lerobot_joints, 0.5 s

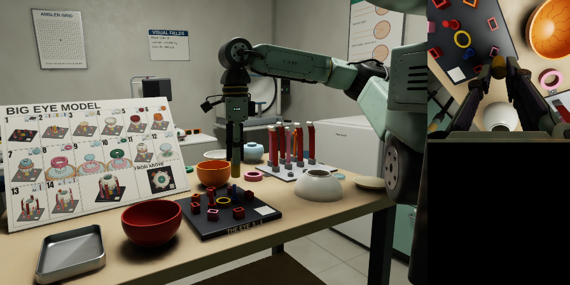R joints 34 109 -68 117 -62 99 13, 562 195 114, 0 2 -100, 97 -24 0, 22. Torso joints 581. Base. Camera -59 412 282, 95 -25 -20, -26 -96 -4
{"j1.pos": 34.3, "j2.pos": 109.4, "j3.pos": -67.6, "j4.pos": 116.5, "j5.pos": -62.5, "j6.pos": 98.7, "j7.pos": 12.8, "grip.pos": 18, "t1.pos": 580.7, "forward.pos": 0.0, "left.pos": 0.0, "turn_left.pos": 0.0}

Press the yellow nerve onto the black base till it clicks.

{"j1.pos": 24.1, "j2.pos": 109.0, "j3.pos": -68.9, "j4.pos": 118.1, "j5.pos": -63.1, "j6.pos": 97.7, "j7.pos": 5.1, "grip.pos": 11, "t1.pos": 580.7, "forward.pos": 0.0, "left.pos": 0.1, "turn_left.pos": 0.0}
